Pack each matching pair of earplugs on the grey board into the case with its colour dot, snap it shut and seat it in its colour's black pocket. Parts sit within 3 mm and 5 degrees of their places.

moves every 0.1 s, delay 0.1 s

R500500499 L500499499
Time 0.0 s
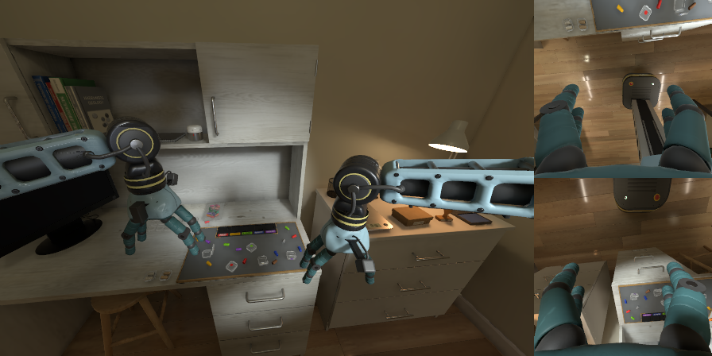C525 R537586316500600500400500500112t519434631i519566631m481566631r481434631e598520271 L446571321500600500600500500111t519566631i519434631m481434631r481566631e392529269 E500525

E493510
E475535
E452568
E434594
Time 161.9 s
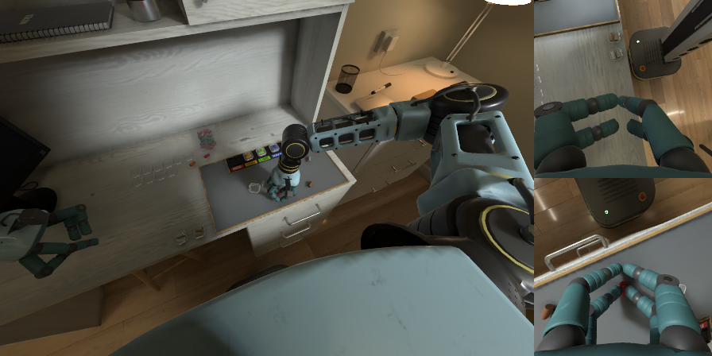C557 R511634321488598486401488500000t519494629i519505628m481508630r481493630e588553318 L404599274541591508520500402000t501500632i519487605m481487606r481512605e378546193 E478557

R501488499t500498501i500501501m500498499r500501500
R500476499t500503499i500495498m500491496r500508496e501488500
R494466497500501497500t500506497i500490495m500486493r500513493
R486463495500502492500t500498502i500504502m500501501r500498501
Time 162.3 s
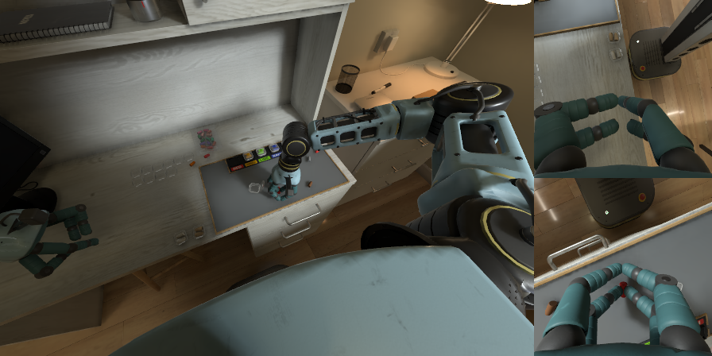C557 R510629321488598486401488500000t519493629i519505629m481508630r481492630e589549318 L404599274541591508520500402000t501500632i519487605m481487606r481512605e378546193 E478557

R473472491500504482500m500502501
R462483489499506472500r500497501 L500500500
R453493486498507466500t500499500m500501501r500499501
R450498485498507464500
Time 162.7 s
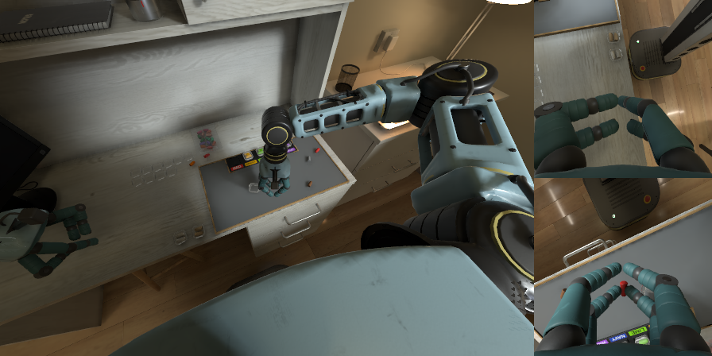C557 R502620318510598485401511505002t519491631i519509631m481510631r481489631e565545327 L404599274541591508520500402000t501500632i519487605m481487606r481512605e378546193 E478557

R453502485498507465500m500499500r500501500
R461507487498506468500
R475513492498504478500
R488519498499502489500e462514488
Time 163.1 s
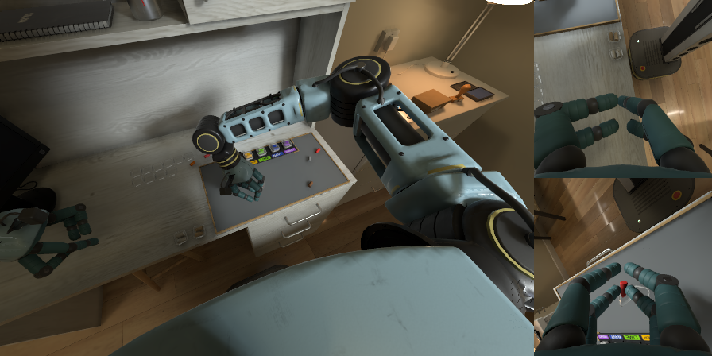C557 R487621314547586479414550512003t519490631i519509631m481510632r481489632e532550324 L404599274541591508520500402000t501500632i519487605m481487606r481512605e379546193 E478557

R497516501e484507494
Re495503498
hold
R501501500
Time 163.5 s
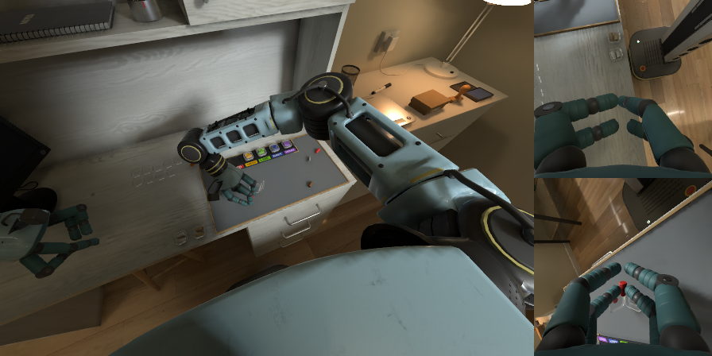C557 R485625314552582478418556512003t519490631i519509631m481510632r481489632e528552323 L404599274541591508520500402000t501500632i519487605m481487606r481512605e378546193 E478557

hold
hold
hold
hold
R502499500
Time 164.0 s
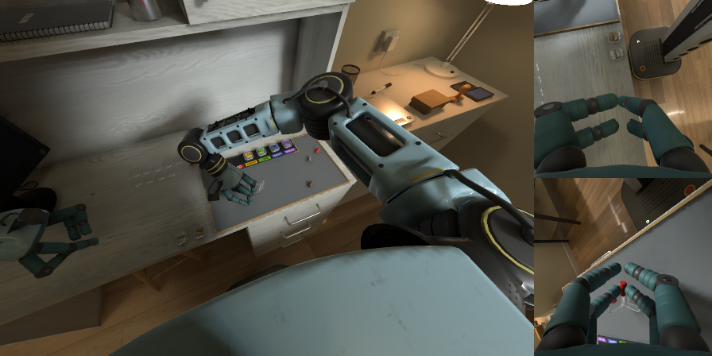C557 R485625314552583478417555512003t519490631i519509631m481510632r481489632e528552323 L404599274541591508520500402000t501500632i519487605m481487606r481512605e379546193 E478557

hold
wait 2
R504503510500500501500
R506505520501500503500
R508508526501500504500
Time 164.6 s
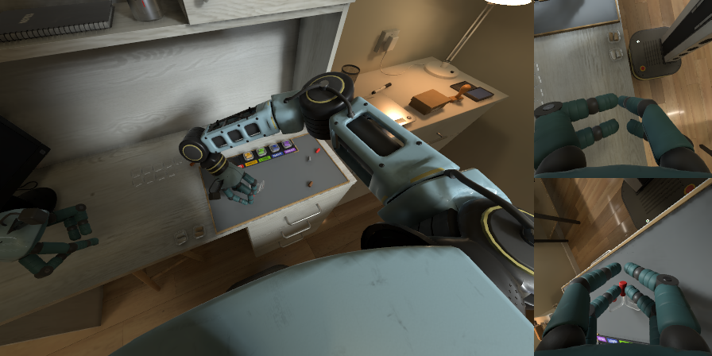C557 R486626317551583478417554512003t519490631i519509631m481510632r481489632e529552324 L404599274541591508520500402000t501500632i519487605m481487606r481512605e379546193 E478557

R508509524501500504500
R508511518
R507511511t500496500i500505500m500504499r500496499
R505508505
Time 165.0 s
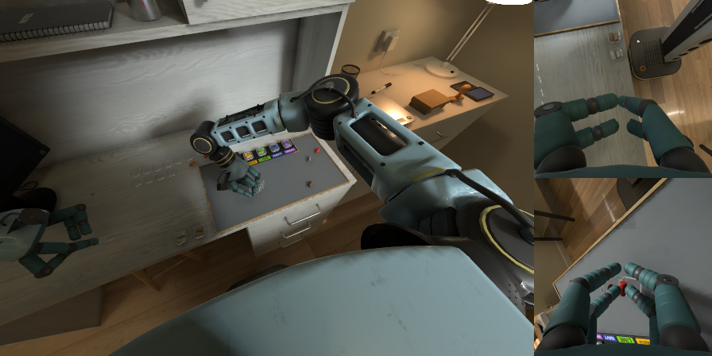C557 R488630324548585479415551513004t519490631i519510631m481511631r481489631e532554324 L404599274541591508520500402000t501500632i519487605m481487606r481512605e378546193 E478557

hold
hold
Rt500499500
hold
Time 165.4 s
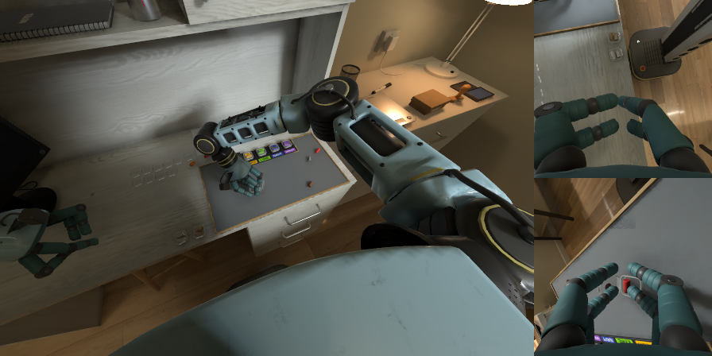C557 R489631325548585479415551513011t519486631i519514631m481514631r481486631e532554324 L404599274541591508520500402000t501500632i519487605m481487606r481512605e379546193 E478557

R501498499
R495490500
R491482502500501501500t500497500i500503500m500503500r500497500
R497476510499504503500
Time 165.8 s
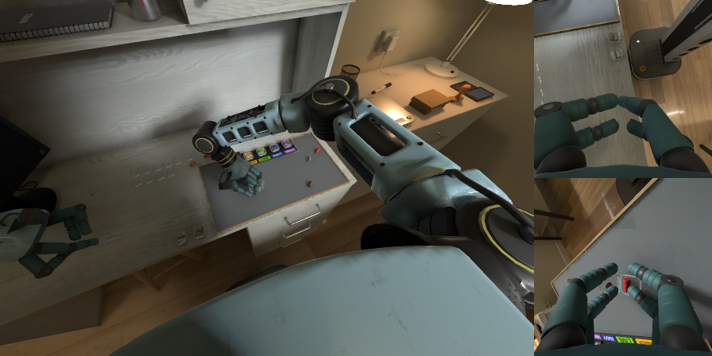C557 R488629325548585479415551513012t519486631i519514631m481514631r481486631e532554324 L404599274541591508520500402000t501500632i519487605m481487606r481512605e378546193 E478557

R511476519498507506500
R532482529498512510500e546487512
R548490536498515513500e564489511
R558496539498517515500e574493506
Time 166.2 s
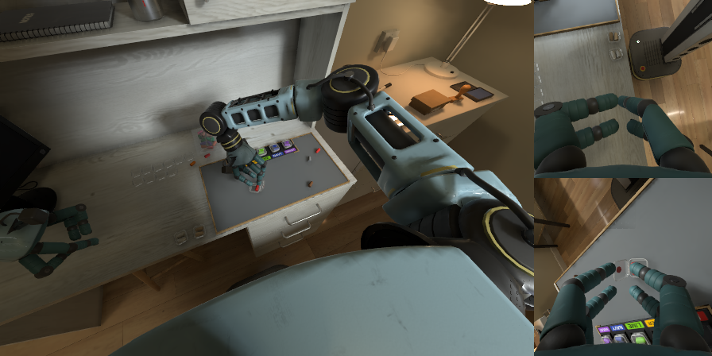C557 R495622333536589472412543522018t519483631i519517631m481517631r481483631e545549327 L404599274541591509520500402000t501500632i519487605m481487606r481512605e379546193 E478557

R562498540498517515500e573498500
R563498540498517515500e571500493
R563498540499517515500e564502489
R563498540500517515500e558502484
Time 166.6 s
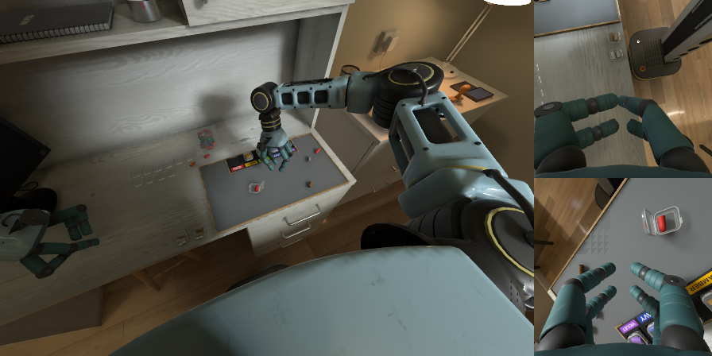C557 R515622347512593465412527540018t519483631i519517631m481517631r481483631e569549326 L404599274541591509520500402000t501500632i519487605m481487606r481512605e378546193 E478557

R563498539501516515500e550502483
R563498539502516515500
R562499538502515515500
R558502535502514514500
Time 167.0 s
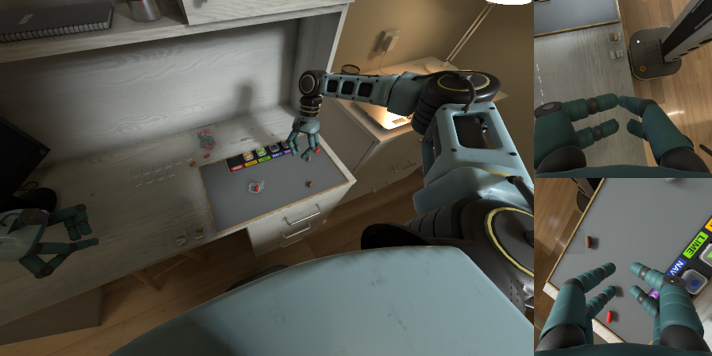C557 R536621361488593466418510556018t519483631i519517631m481517631r481483631e585550319 L404599274541591508520500402000t501500632i519487605m481487606r481512605e378546193 E478557

R550505530503513512500
R534513520
R518518511502504503500
R507515503
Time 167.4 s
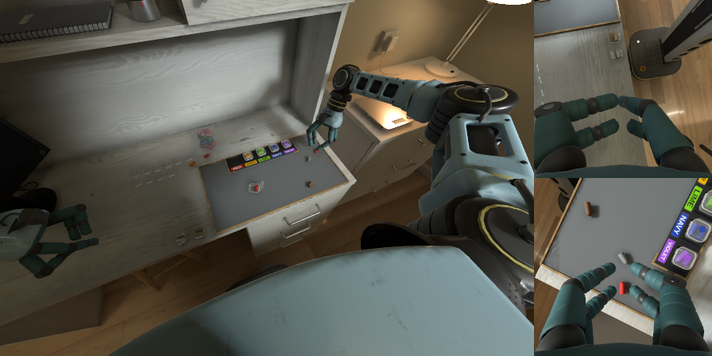C557 R549625369474592470424500565018t519483631i519517631m481517631r481483631e589553317 L404599274541591508520500402000t501500632i519487605m481487606r481512605e378546193 E478557

hold
R500502499
R500500499
hold
hold
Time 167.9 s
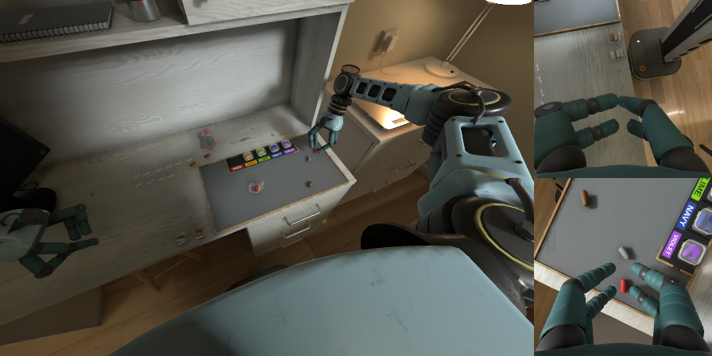C557 R549627369475592470424500566018t519483631i519517631m481517631r481483631e589554317 L404599274541591508520500402000t501500632i519487605m481487606r481512605e378546193 E478557

hold
hold
R499499499
hold
R499499499
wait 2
R500505499
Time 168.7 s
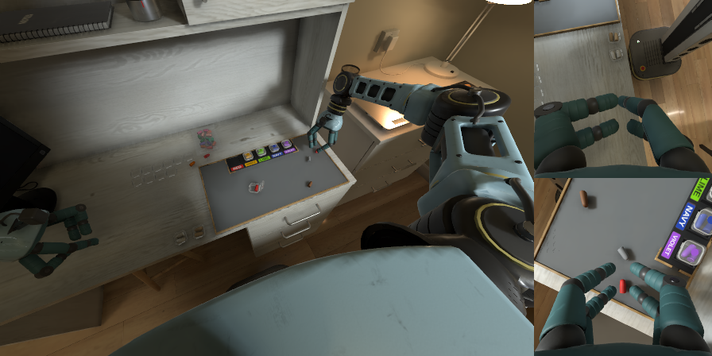C557 R549627369475592470424500566018t519483631i519517631m481517631r481483631e589554317 L404599274541591508520500402000t501500632i519487605m481487606r481512605e378546193 E478557

R500511498
R500515498500500501500
R500514499t500505500i500495500m500496500r500504500
R501509500
